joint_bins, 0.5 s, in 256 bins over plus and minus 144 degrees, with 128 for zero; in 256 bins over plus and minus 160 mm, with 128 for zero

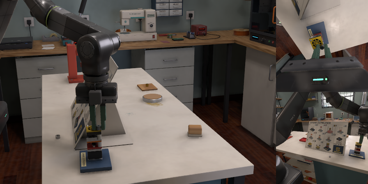R joints 37 54 56 0 70 63, 534 -437 125, 0 0 -100, 99 -17 0, 15. Torso joints 444. Base. Camera 504 -1413 519, 14 95 -29, 99 -15 -2

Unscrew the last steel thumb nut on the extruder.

128 128 128 128 128 71 22 128 128 128 128
